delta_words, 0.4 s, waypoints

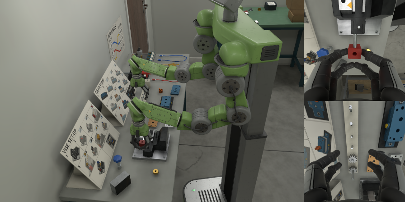R -160 1065 1518, 1 100 0, 99 -1 -16, 69, tips 19 -43 147, 18 43 147, -18 43 147, -18 -43 146. L -129 1036 1033, -1 100 -1, 98 1 -19, 24, tips 18 20 146, 18 -20 146, -18 -6 141, -18 6 142. Base. Camera 1196, -4 59 81, 100 7 0

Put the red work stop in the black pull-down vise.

R right 0 open 1t500500500i500500500m500500500r500500500 L right 21 down 5 away 52 tipaway 1 ccw 1 close 15t500485494i500521492m500505498r500494497 B500500500
